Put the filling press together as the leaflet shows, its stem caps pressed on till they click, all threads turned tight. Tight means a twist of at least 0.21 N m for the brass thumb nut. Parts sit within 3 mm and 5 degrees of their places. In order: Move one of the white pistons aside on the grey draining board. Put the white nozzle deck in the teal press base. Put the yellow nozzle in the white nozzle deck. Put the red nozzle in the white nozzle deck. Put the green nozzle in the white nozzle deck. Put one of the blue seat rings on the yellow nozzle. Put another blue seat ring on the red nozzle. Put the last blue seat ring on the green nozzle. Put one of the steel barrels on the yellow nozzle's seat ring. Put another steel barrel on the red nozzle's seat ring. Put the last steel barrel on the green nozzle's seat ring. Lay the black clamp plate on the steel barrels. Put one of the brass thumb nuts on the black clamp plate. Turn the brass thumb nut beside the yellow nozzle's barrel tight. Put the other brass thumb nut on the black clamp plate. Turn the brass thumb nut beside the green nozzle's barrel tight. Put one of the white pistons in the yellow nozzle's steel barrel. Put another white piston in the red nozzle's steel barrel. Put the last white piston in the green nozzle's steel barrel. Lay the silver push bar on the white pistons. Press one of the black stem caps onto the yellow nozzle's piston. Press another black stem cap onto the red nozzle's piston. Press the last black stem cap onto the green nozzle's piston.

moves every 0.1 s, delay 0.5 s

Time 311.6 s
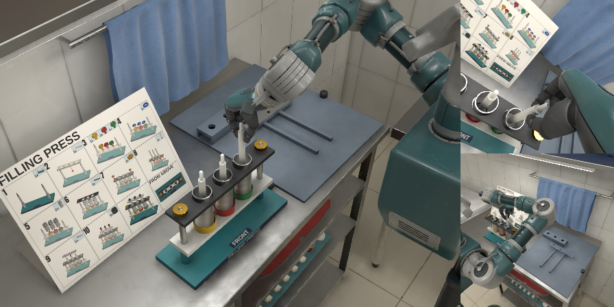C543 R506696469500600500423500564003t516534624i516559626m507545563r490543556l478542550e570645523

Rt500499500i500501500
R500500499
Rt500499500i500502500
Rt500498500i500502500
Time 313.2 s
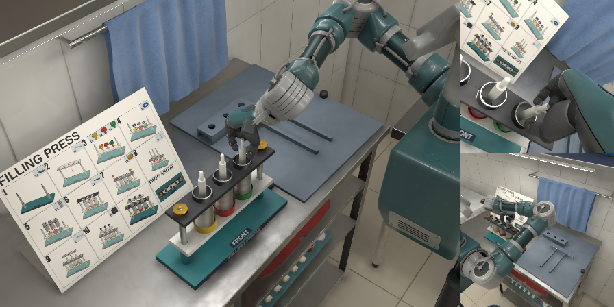C543 R507704469500600500423500564014t515527624i515568626m507543570r490541563l479539557e569648524

R501472498m500501502
R501474498
R500483499
hold
hold
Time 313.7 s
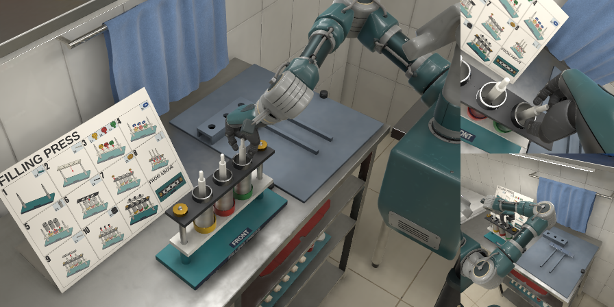C543 R506702469500600500423500564014t515527624i515568626m506543573r490540566l479539559e570646523

hold
hold
Rt500496501i500504501m500500503
Rt499486502i501516502m499502518
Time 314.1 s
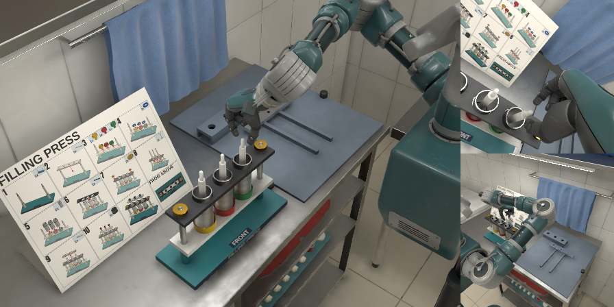C543 R507693469500600500423500564014t515527624i515568626m506544574r490540566l479539559e571643523

Rt499472501i504527500m498521540
Rt500468498i504530497m498546545
Rt501475497i506521497m501558530
Ri505511498m502536510
Ri504504499m502521500
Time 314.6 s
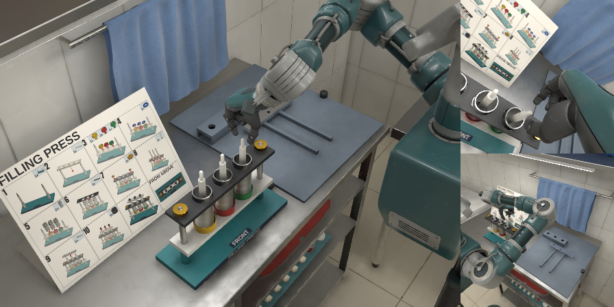C543 R507693469500600500423500564018t515524625i515570627m506543577r490540566l479539559e571643523

Rt500499500m501508499
R501500500
R503501509
R506503521
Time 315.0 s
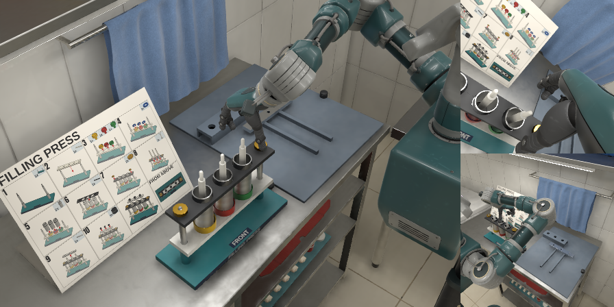C543 R507693469500600500423500564096t515489623i522605625m506599626r490540566l479539559e571643523

R510510535e527509525
R513517544t500507501i500498500m500498500e534514530
R514524548t500512501i500493500m500492500e537519531
R513527548500501500500t500515501i500490500m500488500
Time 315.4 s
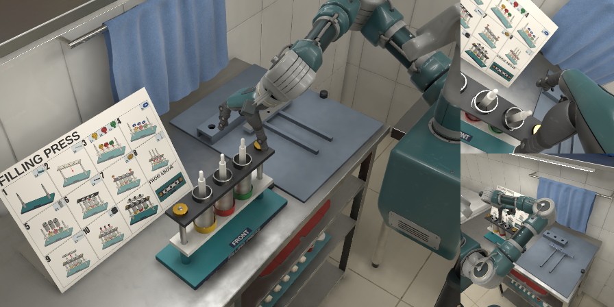C543 R507693470500600500423500564096t515488623i524604625m506606625r490540566l479539559e572643524

R512529547t500513500i500492499m500488500
R512530546t500513500i500491499m500488500
R512530546t500513500i500489500m500488500
R513530546t500507500i500488500m500488500e538520515
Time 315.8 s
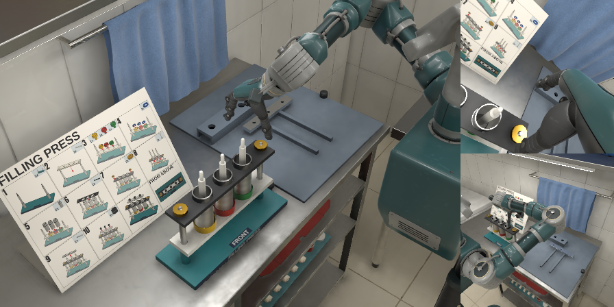C543 R511698485500600500423500564096t515492624i523601626m506605625r490540566l479539559e581647532

R513529547t500505500i500494500m500489500e537519512
R512527548t500503500i500495500m500495500e537518510
R512526549500501500500t500498500i501500500m500499500e534516507
R513525549t500503500i500497500m500498500r500500499
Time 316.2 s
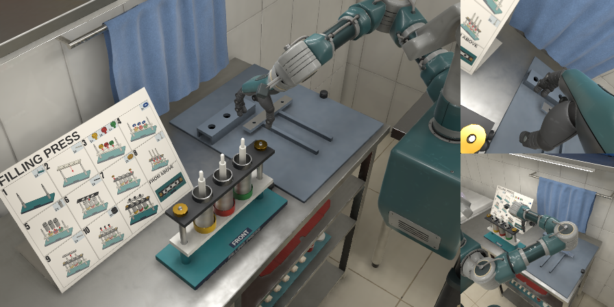C543 R515710506500600500424500565065t515509624i523588625m506589625r490540566l479539559e596656543

R513524549t499500500m500498500r500501500
R513524549t500503500r500501500
R512524548t500507499i500496499m500496499r500500499l500501499
R511524545t500501500i500499500m500501500r500499500l501500500e515508500
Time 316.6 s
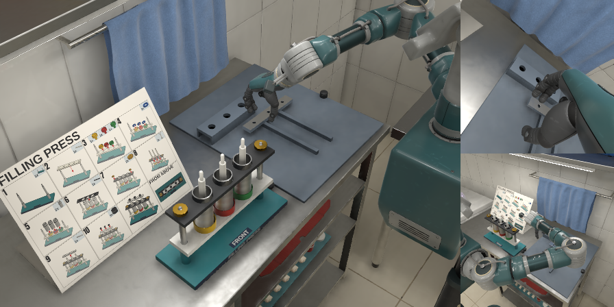C543 R520722526500600500424500565047t515516624i523579625m506578625r490540566l479539559e611665549

R508523533m500501500
R505519520r500500501l500500501
R503512508
hold
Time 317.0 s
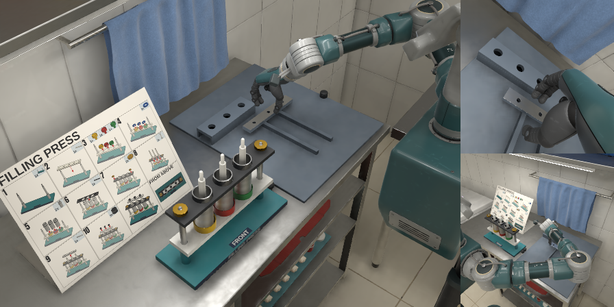C543 R524733548500600499424501565044t515517624i524577625m506576625r490541566l479539559e623671550

R500499499
hold
R500500499
R497507499501502500500
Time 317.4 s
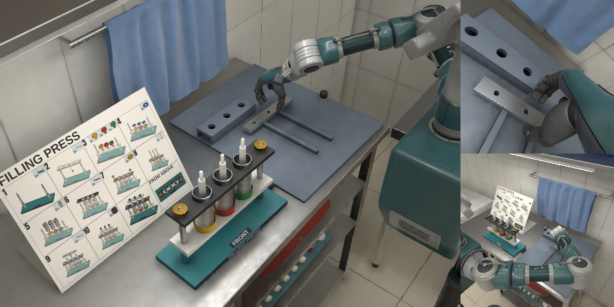C543 R527742560500600499424501565043t515518624i524576625m506576625r490540566l479539560e627674550

R495514500501503500500t500503500i500498500m500498500
R495518500500503500500t500505500i500495500m500495500
R498517500t500505500
R500511499t500505500i500495500m500495500
Rt500504500i500495500m500495500
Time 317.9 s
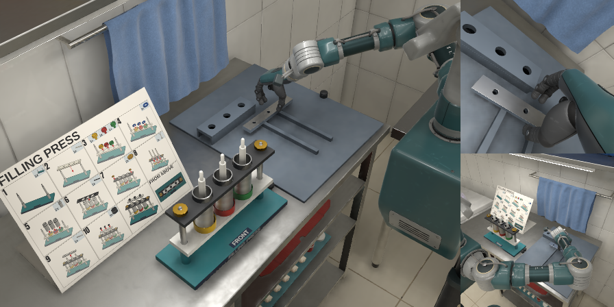C543 R527743561500600500425500566043t515518624i524576625m506576625r490540566l478539560e628675550

R500500498t500504500i500495500m500495500
Rt500504500i500495500m500495500
Rt500501500i500499500m500499500
Rt501514496i499494498m500494497r500500499l500500499
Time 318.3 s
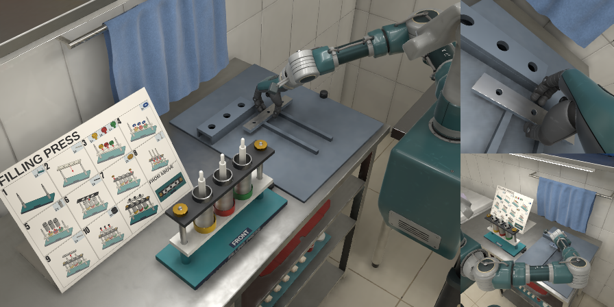C543 R525750561500600500427500568033t515523624i524571625m506571625r490540566l478539560e624679550

Rt503528490i498487495m499488494r500500497l501500497
Rt504538483i498481493m499482492
R500499499t504536484r500500497l501501497
Rt504536484r500500497l501500497
R500498499m499482492r500500497l500500498
R500489499r500500497l500500498
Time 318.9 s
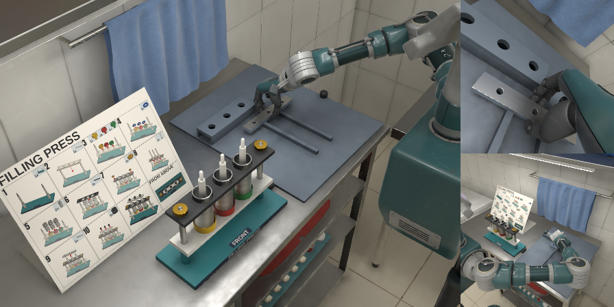C543 R525751561500600500427500568026t515526624i524567625m506567625r490540566l478539560e624679550

R500477498
R497464491i497481493r500501497l500501498
R495456483
R491456472e492480499
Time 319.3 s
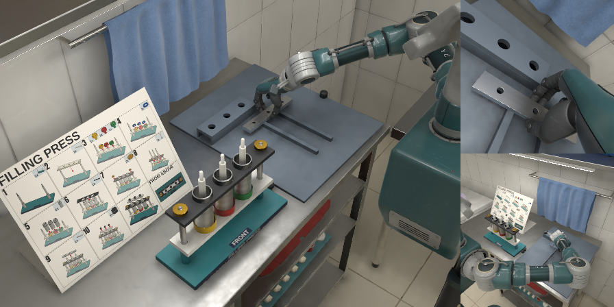C543 R525751561500600500427500568024t515528624i524566625m506567625r490540562l479540555e624679550

R488459464t505536484r499501498l500501498e486480499
R487464458e484483499
R486466456e479484498
R486470455r500502499e477484497
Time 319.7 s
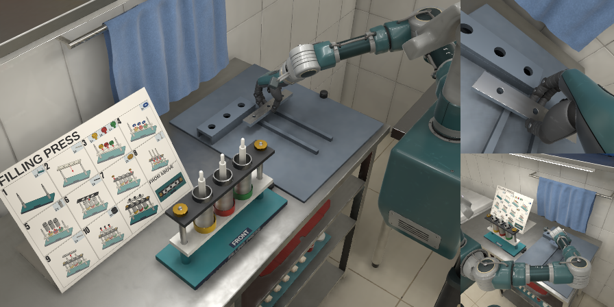C543 R525743560500600500427500568024t515528624i524566625m506567625r490540559l479540554e625676550

R486469454500499500500e474483495
R486470454e474482494
R486470453e471482492
R486471453e468481489
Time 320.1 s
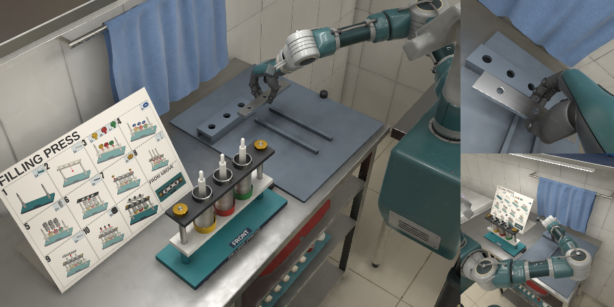C543 R521724544500600500427500568024t515528624i524566625m506567625r490542556l478541551e618667550

R486471452e467481487
R486472452e467481485
R486473452500499500500e467481482
R486475452e467480479
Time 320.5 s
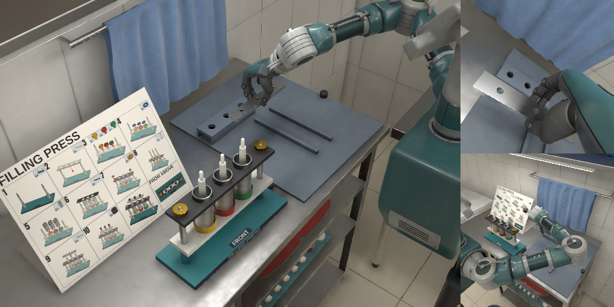C543 R515712526500600500426499568024t515528624i524566625m506567625r490543556l478541551e607659547

R486475451
R486476450
R486479449
R485483448500499500500
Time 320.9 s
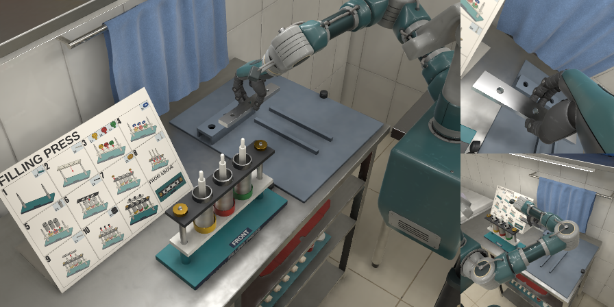C543 R511702509500600500426500567024t515528624i524566625m506567625r490543556l478541551e596653542

R484487448e468486466
R484494449e469490464
R485501452e471495465
R488508462
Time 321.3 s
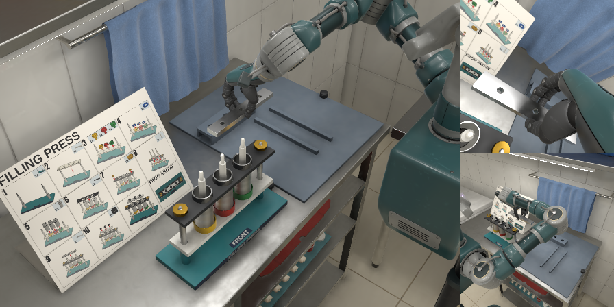C543 R505691486500600500426500567024t515528624i524566625m506567625r490543556l478541551e578643529

R491510474
R495507487
hold
hold
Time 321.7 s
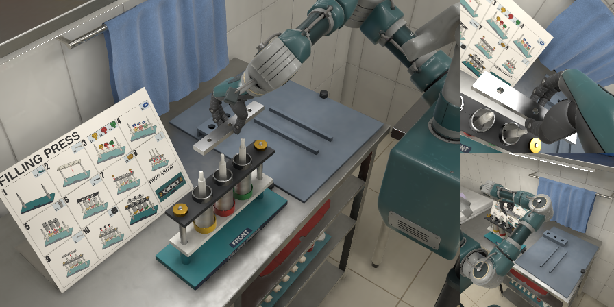C543 R498687465500600500425500566024t515528624i524566625m506567625r490543556l478541551e565639514

hold
hold
hold
R501500499
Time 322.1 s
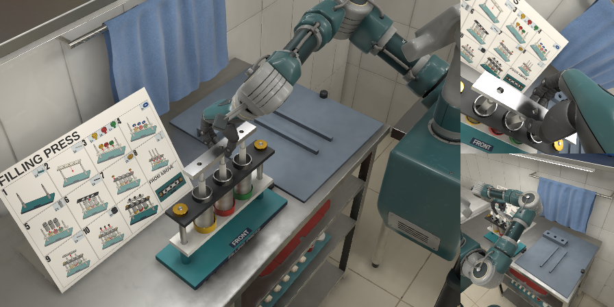C543 R495690455501600500425500566024t515528624i524566625m506567625r490543556l478541551e560640508

R502501499
R503502499
R503502499
R502503499
R501504499
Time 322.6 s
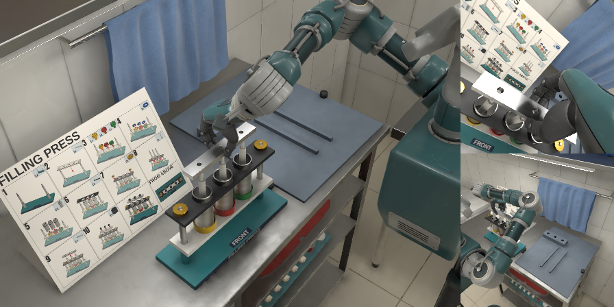C543 R495690455500600500425500566024t515528624i524566625m506567625r490543556l478541551e560640508

R501505499
R501505498
R501504499
R500504499
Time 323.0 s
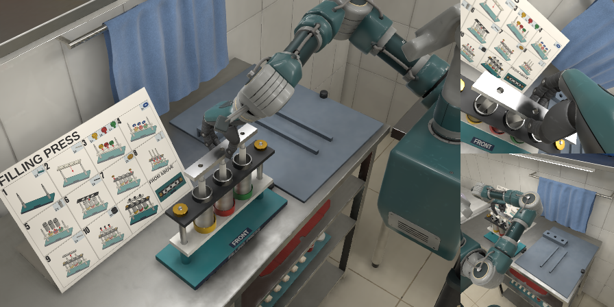C543 R496691455500600500425500566024t515528624i524566625m506567625r490543556l478541551e560640509

R500504499
R501505499
R501505499
R501505499
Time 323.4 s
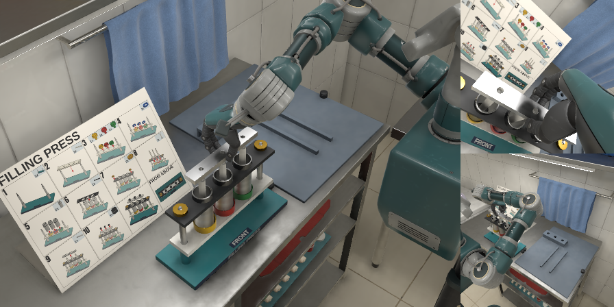C543 R496694455500600500425500566024t515528624i524566625m506567625r490543556l478541551e560641509

R501505499
R501505499
R500503499
R500501499
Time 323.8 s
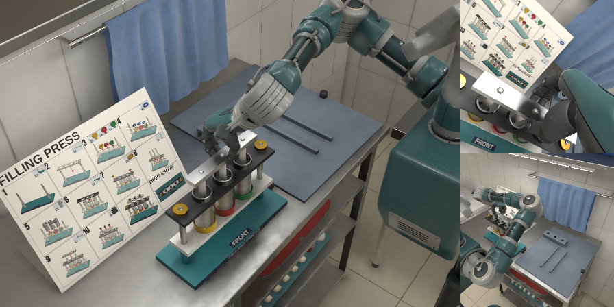C543 R496696455500600500425500566024t515528624i524566625m506567625r490543556l478541551e560642509

hold
hold
Rt502521493i498489497m500490497
R501499499t500502500i500499500m500499500
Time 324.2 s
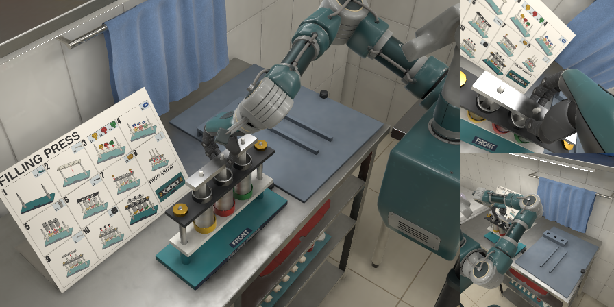C543 R496698455500600500425500566024t515528624i524566625m506567625r490543556l478541551e559643509

Rt500499500i500501500m500501500
Rt500499500i500501500m500501500
Rt500499500i500502500m500502500
R501498499t500498500i500502500m500502500
R501491500t500492500i500508500m500508500r500499502l500499502
R502482504t500497500i500504500m500503500r500496503l501497503
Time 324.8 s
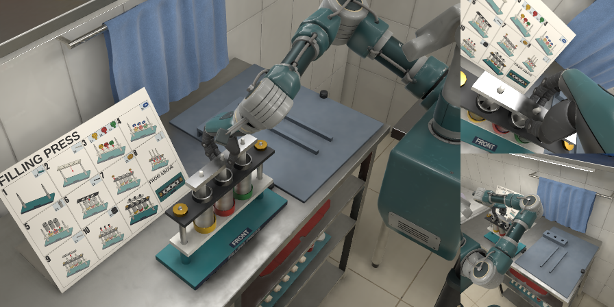C543 R496698455500600500425500566027t515525624i524567625m507568625r490543556l478541551e559644509

R506477516t500498500r500499505l501498505e515489512
R511477529i500499500r500499503l500499503e523490522
R516482541r500501505l500500502e530495532
R520488548l500500502e535501536
R523497550r500501503e539506538
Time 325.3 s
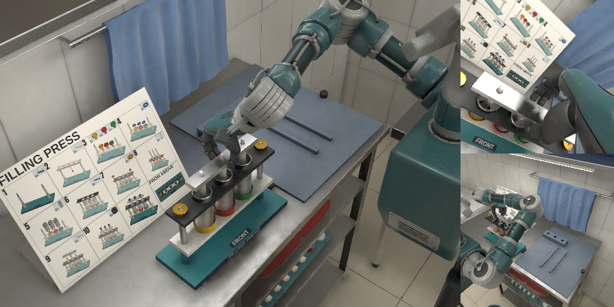C543 R496696456500600500425500566038t515521624i524573625m507574625r490542557l478541552e560642510

R525504549r500500502l501500502e541510537
R526511547l501500502e542514535
R527516546e543517532
R527520544500499500500r500499501l500500501e545520529
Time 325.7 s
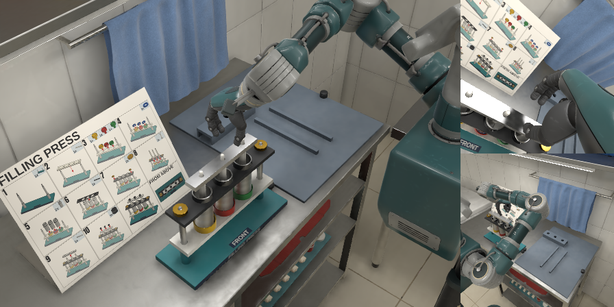C543 R499688467500600500425500566038t515520624i524573625m507573625r490541561l478539556e568639518

R526522543l500500501e545521525
R525523543
R524523544
R523524544
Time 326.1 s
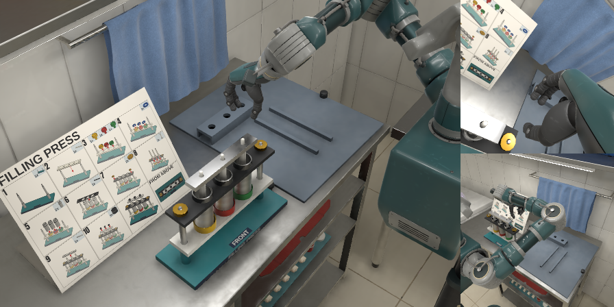C543 R511690491500600500425500566038t515520624i524573625m507573625r490541565l479539559e589645536

R522525544
R521525545500500499500e542520506
R520525545e541516503
R520524545
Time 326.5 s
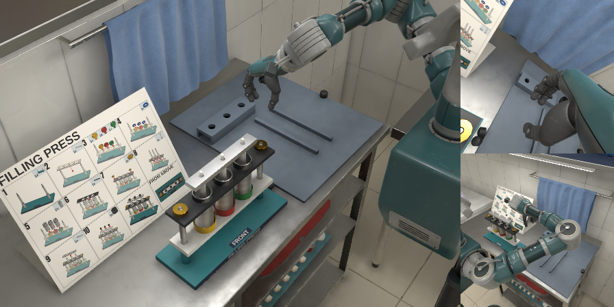C543 R520698507499600500424500565038t515520624i524573625m507573625r490540566l479539559e604651544

R521524545501499500500
R523524545
R524524544
R526524543
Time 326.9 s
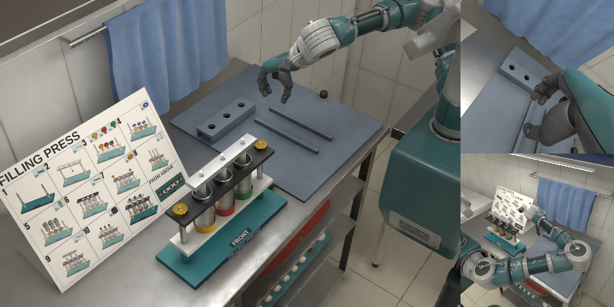C543 R529709527500600500424500565038t515520624i524573625m507573625r490540566l479539560e622661549

R528524542
R530523540e528508492
R532523538e526506491
R535522536e526505490
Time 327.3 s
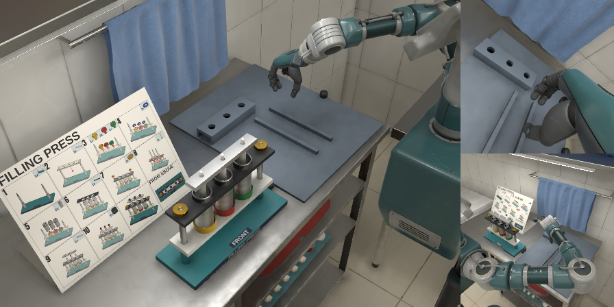C543 R537719547500600500424500565038t515520624i524573625m507573625r490540566l479539560e638668549

R537522535
R537520533
R535520529500499500500
R529516523
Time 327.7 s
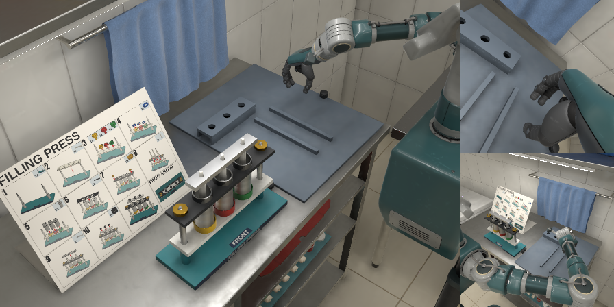C543 R548729565500600500424500565038t515520624i524573625m507573625r490540566l479539560e650673546

R521511515
R511505507
hold
hold
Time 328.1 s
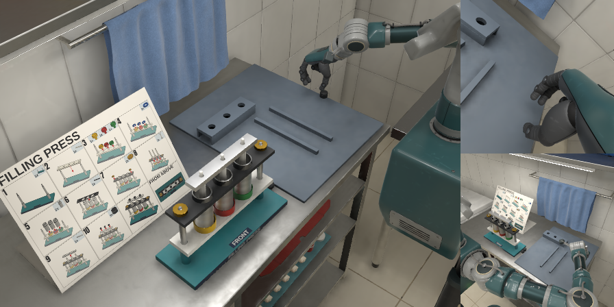C543 R564740583500600500424500565038t515520624i524573625m507573625r490540566l479539560e662676542

hold
hold
R498508499
R497516499t500503500i500497500m500497500
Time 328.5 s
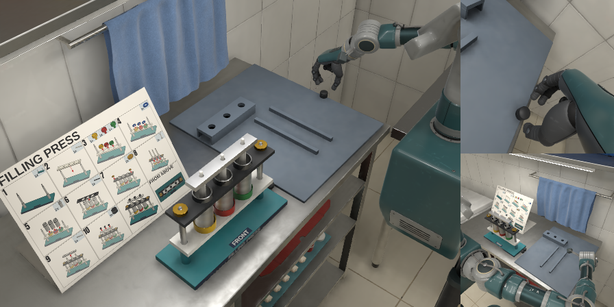C543 R572744589500600500423500564038t515520624i524573625m507573625r490540566l479539560e665677540

R497520499t500505500i500495500m500495500
R499517498t500505500
R500510498t500504500i500495500m500495500
Rt500504500i500495500m500495500
Rt500504500i500495500m500495500
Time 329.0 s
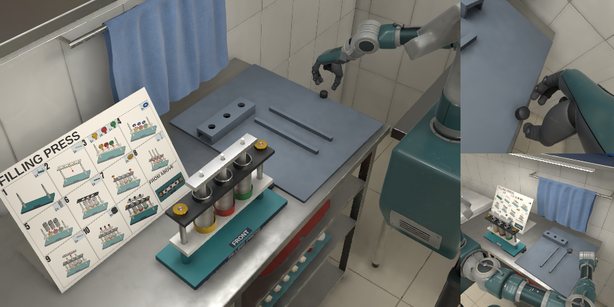C543 R571745589500600500423500564038t515520624i524573625m507573625r490540566l479539560e664677541

Rt500504500i500495500m500495500
Rt500502500i500495500m500495500
Rt500504499i499498499m500498499
Rt501514496i498495498m499495497r500500498l500501498
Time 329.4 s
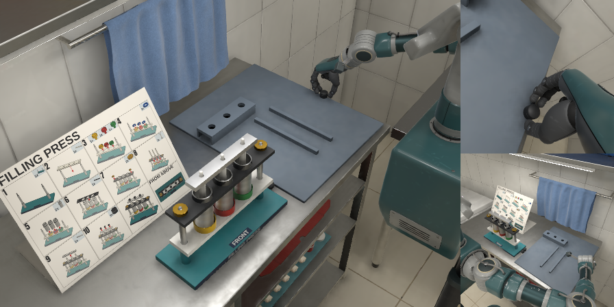C543 R571752589500600500423500564027t515526624i524568625m507567625r490540566l479539560e662678542

Rt502523492i498492497m499492496r500500497l501500497
Rt502524491i498489496m499490495r500500497l501500497
Rt502523492i498488496m500489496r500500497l501501497
R500498498m500489495r500500497l501500498
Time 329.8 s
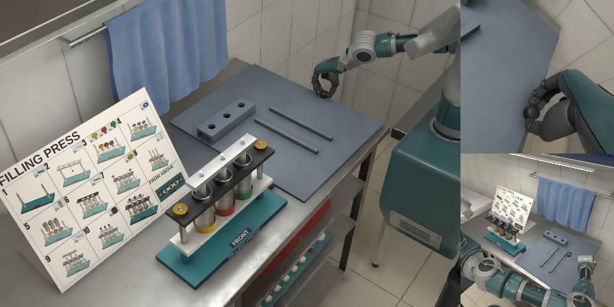C543 R570752589500600500423500564020t515527625i524562626m507562626r490540566l479539560e662678542

R499489497r500500497l500500498
R496479495r500500497l500500498
R488472487
R480470477r500501497l500501498
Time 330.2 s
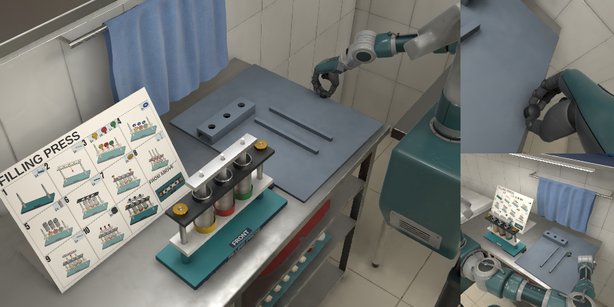C543 R570752589500600500423500564016t515531624i524563625m506562625r490540563l479539557e662678542

R472468468
R468469463500499500500
R467470461r499501499l500501499
R467471460500499500500e479489508
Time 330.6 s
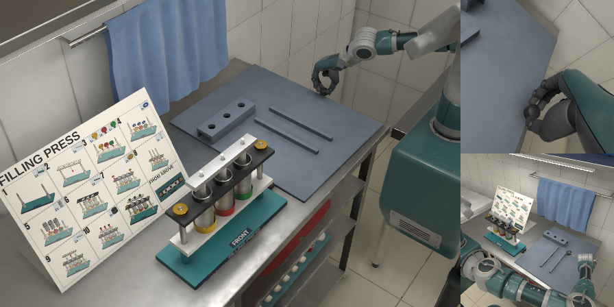C543 R570748588500600500423500564016t515531624i523562625m506562625r490540560l479540554e663678541

R468472459500498500500e475487509
R468472458r500502499e474488509
R469474457499498500500e472488508
R469473456
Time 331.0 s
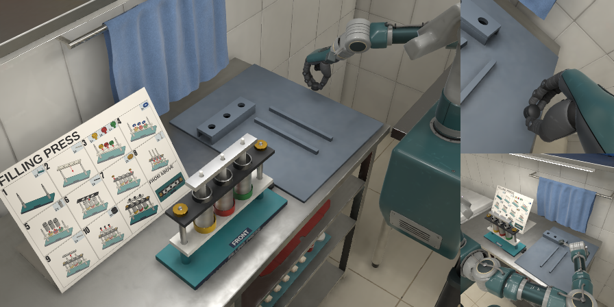C543 R558734574500600500423499564016t515531624i523562625m506562625r491541557l479541552e658675544

R470473456500498500500
R471474455500498500500
R471476455500498500500
R471476454500498500500
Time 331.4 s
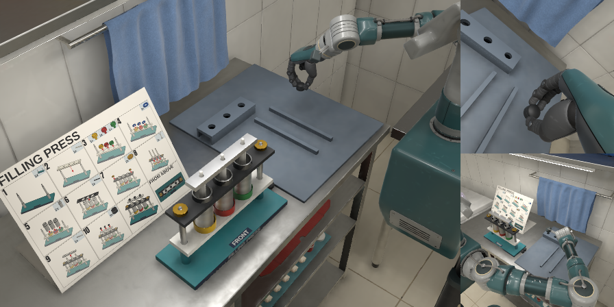C543 R547724560500600500422499562016t515531624i523562625m506562625r490542556l478541551e650671546

R471477453500497500500e457481498
R471478453e456479495
R471480452500498500500e455480492
R471481452500498500500e454483489
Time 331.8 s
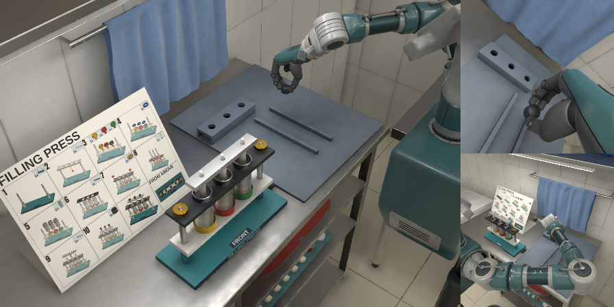C543 R533712539500600500420500560016t515531624i523562625m506562625r490543556l478541551e631664549

R471482452500498500500e453484485
R470484452500498500500e454484482
R470485451500498500500t501522492e454484478
R471486450500498500500e455486475
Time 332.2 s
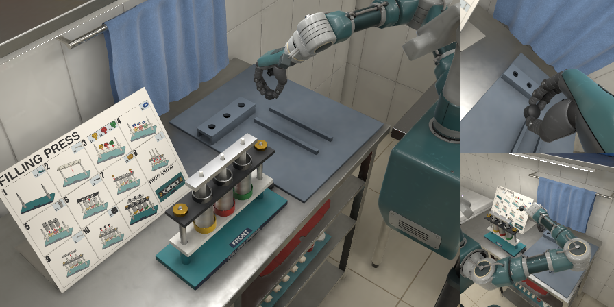C543 R523704522500600500418500558016t515531624i523562625m506562625r490543556l478541551e617658548

R472486450500498501500e457488473
R472487450500498501500e459489470
R473488449500498501500e461489466
R475489448500498500500e463490463
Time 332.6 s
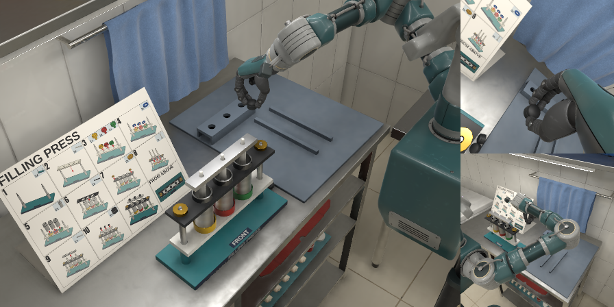C543 R509696500500600500416500555016t515531624i523562625m506562625r490543556l478541551e592648539

R478488447e465491461
R479489446500499501500e468492460
R482492447500499501500e471494459
R484496450e475497460
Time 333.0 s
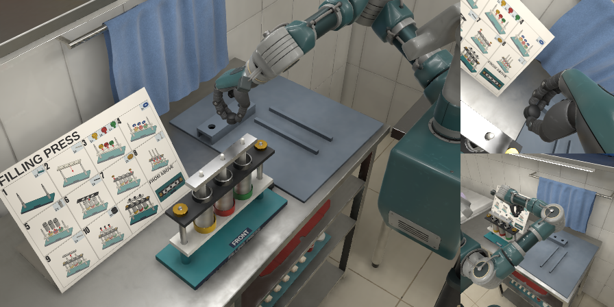C543 R498690479500600500415500552016t514531624i523562625m506562625r490543556l478541551e574643526

R489503462e482501470
R494508476
R498507490
hold
